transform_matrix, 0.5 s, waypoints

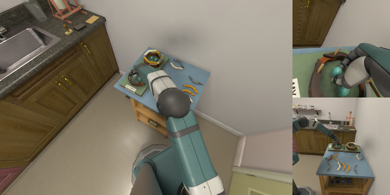R 146 742 51, -15 8 -99, 36 93 1, 10, tips 16 29 124, 15 64 126, 7 44 68. Base. Head 62 63. Camera -30 229 740, 21 40 -89, 88 -47 0
matrix: -0.920 0.359 -0.155 0.146 0.351 0.933 0.075 0.742 0.171 0.015 -0.985 0.051; gripper: 0.010; thumb: 0.016 0.029 0.124; index: 0.015 0.064 0.126; middle: 0.007 0.044 0.068
base: 0.000 0.000 0.000
head: 1.083 1.100

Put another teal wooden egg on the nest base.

matrix: -0.920 0.361 -0.153 0.146 0.353 0.933 0.076 0.742 0.170 0.016 -0.985 0.046; gripper: 0.000; thumb: 0.015 0.034 0.123; index: 0.016 0.059 0.125; middle: 0.006 0.044 0.069
